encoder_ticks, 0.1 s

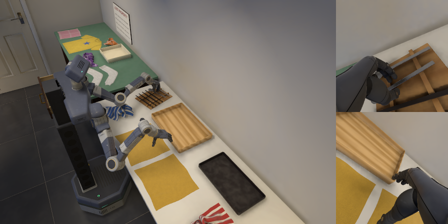R joints 88 61 -48 104 67 -97 -5, 401 -458 952, 0 0 -100, 100 0 0, 96, tips 15 -12 123, 21 106 124, 4 106 125, -13 107 122, -28 104 102. L joints -29 69 60 54 -59 -63 6, 704 192 843, 0 0 -100, -92 -38 0, 21, tips 15 -29 124, 23 -65 126, 6 -65 126, -10 -40 66, -21 -39 60. Torso joints 486. Base. Camera -98 -1405 2159, 38 65 -66, 87 -50 0
3051,2738,1507,3235,2808,946,1994,96,15,-12,123,21,106,124,4,106,125,-13,107,122,-28,104,102,1723,2833,2729,2664,1378,1334,2120,21,15,-29,124,23,-65,126,6,-65,126,-10,-40,66,-21,-39,60,486,0,0,2048

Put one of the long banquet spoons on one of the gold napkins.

3051,2737,1506,3235,2808,947,1994,96,15,-12,123,21,106,124,4,106,125,-13,107,122,-28,104,102,1719,2832,2750,2663,1368,1349,2117,21,15,-29,124,23,-64,125,6,-64,125,-10,-41,66,-21,-39,61,486,0,0,2048
